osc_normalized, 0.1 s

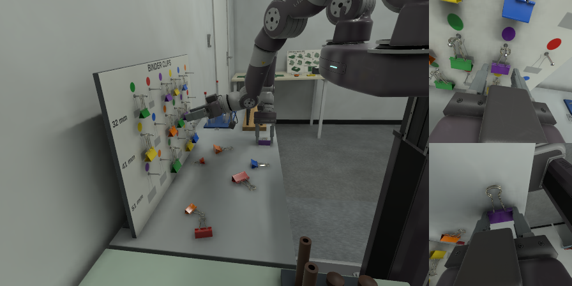R 296 -309 18, 0 42 -91, -100 3 1, 50. L 569 -156 177, 96 -1 -29, 0 -100 1, 53. Base. Camera 310 678 425, 19 -90 -39, -98 -19 -5

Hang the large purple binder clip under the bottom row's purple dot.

[-0.002, 0.000, 0.011, 0.000, 0.000, 0.000, 0.14, -0.063, 0.010, 0.006, 0.000, 0.000, -0.014, -0.12, 0.000, 0.000, 0.000]
